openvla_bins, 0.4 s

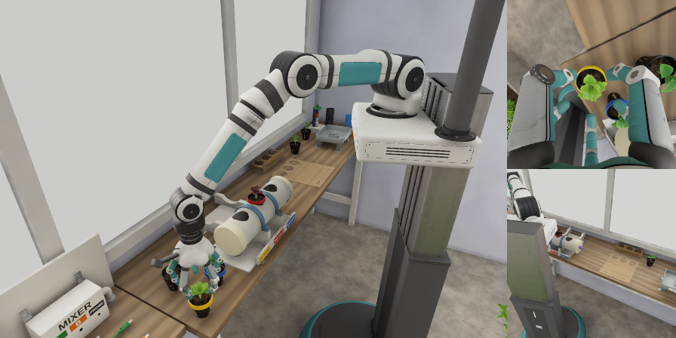R -153 309 884, 3 90 44, 32 -43 84, 80, tips 0 -48 147, 46 -15 147, 28 39 147, -28 39 147, -45 -14 147. Base. Camera 785, -3 -90 -44

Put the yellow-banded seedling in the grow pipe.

129 139 133 128 128 128 129 128 128 128 128 128 128 128 128 128 128 128 128 128 128 128 128 128 128
